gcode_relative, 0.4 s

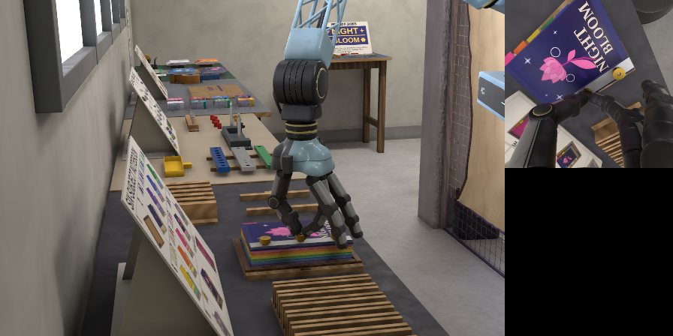R 600 388 88, 0 1 -100, -91 42 1, 0, tips 0 -13 173, 30 99 175, 0 10 175, -30 95 176. Camera 561 1594 526, 11 -96 -26, -99 -10 -2

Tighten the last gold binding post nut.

G91 G1 X1.1 Y1.2 Z-0.1 A-0.4 B0.2 C-42.9 S0.3
